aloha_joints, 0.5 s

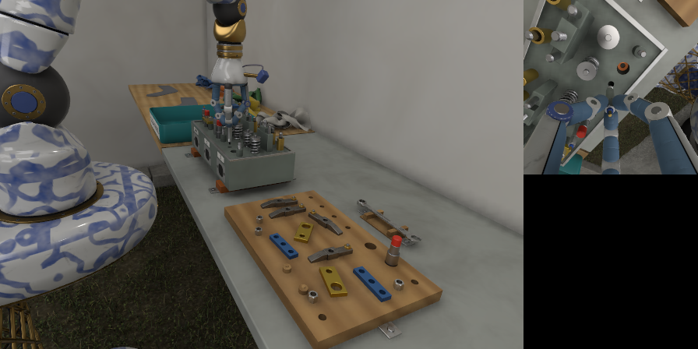R joints -7 19 20 110 -8 53 -154, 439 170 143, 0 0 -100, -100 -9 0, 8, tips 0 -12 146, 10 5 146, -11 7 147. Torso joints 514. Base. Camera 163 -577 354, 41 82 -41, 90 -43 4
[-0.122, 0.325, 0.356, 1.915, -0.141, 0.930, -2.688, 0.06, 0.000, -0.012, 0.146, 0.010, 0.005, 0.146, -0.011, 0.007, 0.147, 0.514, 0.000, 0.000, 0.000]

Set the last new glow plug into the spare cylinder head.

[-0.115, 0.325, 0.355, 1.936, -0.140, 0.899, -2.692, 0.00, 0.000, -0.002, 0.141, -0.004, 0.000, 0.139, 0.002, -0.004, 0.138, 0.514, 0.000, 0.000, 0.000]
